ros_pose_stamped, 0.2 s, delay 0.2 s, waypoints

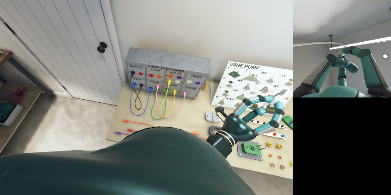R 386 -261 1351, 60 -42 69, -57 39 73, 20, tips 0 29 106, 9 5 147, -14 8 151. Base. Head 18 61. Camera 92 21 1713, 47 15 -87, 32 -95 0
pose: {position: {x: 0.3857, y: -0.2614, z: 1.3509}, orientation: {x: 0.352, y: 0.183, z: 0.428, w: 0.812}}
gripper: {position: 0.0204}
thumb: {thumb_x: 0.0000, thumb_y: 0.0294, thumb_z: 0.1057}
index: {index_x: 0.0091, index_y: 0.0053, index_z: 0.1473}
middle: {middle_x: -0.0135, middle_y: 0.0078, middle_z: 0.1506}
base: {forward: 0.0000, left: 0.0000, turn_left: 0.000}
head: {pan: 0.321, tilt: 1.057}

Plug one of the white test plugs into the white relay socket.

pose: {position: {x: 0.4064, y: -0.2468, z: 1.3447}, orientation: {x: 0.340, y: 0.147, z: 0.369, w: 0.853}}
gripper: {position: 0.0063}
thumb: {thumb_x: 0.0000, thumb_y: 0.0300, thumb_z: 0.1059}
index: {index_x: -0.0075, index_y: -0.0045, index_z: 0.1348}
middle: {middle_x: 0.0050, middle_y: -0.0025, middle_z: 0.1384}
head: {pan: 0.319, tilt: 1.056}
